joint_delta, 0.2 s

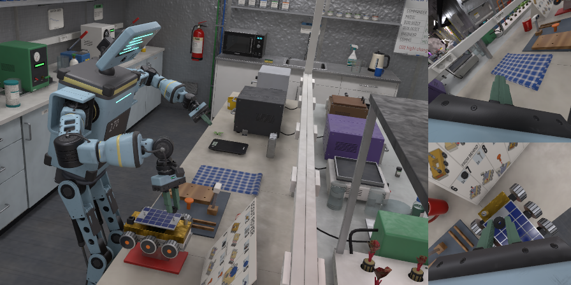R joints 95 69 -75 85 74 -86 44, 521 -532 216, 26 -16 -95, -49 -87 1, 24. L joints 104 96 -111 115 165 -18 48, 447 386 211, 73 -61 -31, -63 -43 -64, 0. Torso joints 500. Base. Camera 843 -1728 953, -16 92 -37, 98 20 9

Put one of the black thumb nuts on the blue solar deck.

R494494498484497510486489 L500499500500500500500501
